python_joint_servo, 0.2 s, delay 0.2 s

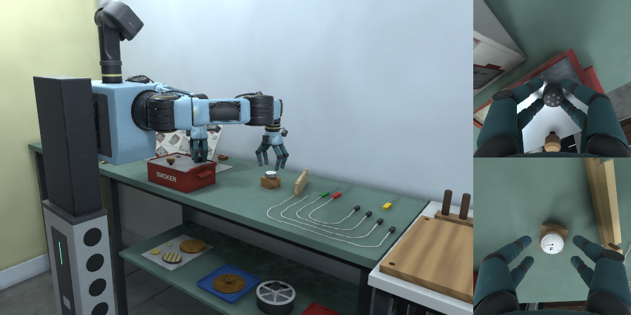R joints 91 38 -97 72 -88 84 -56, 574 -238 94, 1 0 -100, -1 -100 0, 60, tips 19 -38 131, 19 38 131, -19 38 131, -19 -38 131. L joints 96 19 -99 102 -86 82 -37, 410 1 107, 0 0 -100, -49 -87 0, 24, tips 18 20 131, 19 -21 131, -19 -20 131, -19 20 131. Torso joints 708. Base. Camera -567 -1089 502, 71 65 -26, 67 -74 1
right.servo_j([1.587, 0.666, -1.695, 1.262, -1.529, 1.458, -0.970])
right.gripper.move(0.060)
right.move_thumb(0.019, -0.038, 0.131)
right.move_index(0.019, 0.038, 0.131)
right.move_middle(-0.019, 0.038, 0.131)
right.move_ring(-0.019, -0.038, 0.131)
left.servo_j([1.677, 0.323, -1.732, 1.775, -1.504, 1.426, -0.648])
left.gripper.move(0.024)
left.move_thumb(0.018, 0.020, 0.131)
left.move_index(0.019, -0.021, 0.131)
left.move_middle(-0.019, -0.020, 0.131)
left.move_ring(-0.019, 0.020, 0.131)
torso.move(0.708)
base.move(0.000, 0.000, 0.000)

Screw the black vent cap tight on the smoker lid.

right.gripper.move(0.061)
right.move_ring(-0.019, -0.038, 0.132)
left.servo_j([1.675, 0.322, -1.732, 1.771, -1.505, 1.427, -0.688])
left.gripper.move(0.015)
left.move_thumb(0.018, 0.016, 0.131)
left.move_index(0.019, -0.016, 0.131)
left.move_middle(-0.019, -0.016, 0.131)
left.move_ring(-0.019, 0.016, 0.131)
